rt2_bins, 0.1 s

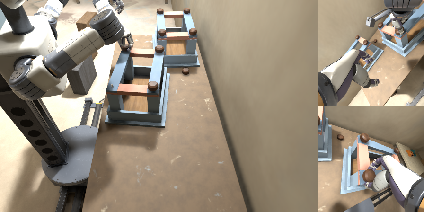R 443 106 221, -1 0 -100, 64 -77 -1, 39, tips 14 18 124, 23 72 126, 7 72 125, -10 43 56, -22 41 51. L 420 360 312, 0 0 -100, -83 56 0, 63, tips 15 -8 124, 24 -86 126, 6 -86 126, -10 -40 66, -21 -39 60. Camera 380 -898 821, 16 67 -73, 97 -24 -1

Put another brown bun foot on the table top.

0 128 128 128 128 128 128 190 126 122 130 129 130 129 128 130 129 128 128 128 128 128 128 128 128 128 128 128 128 112 128 125 127 128 128 128 128 128 127 128 128 128 128 128 128
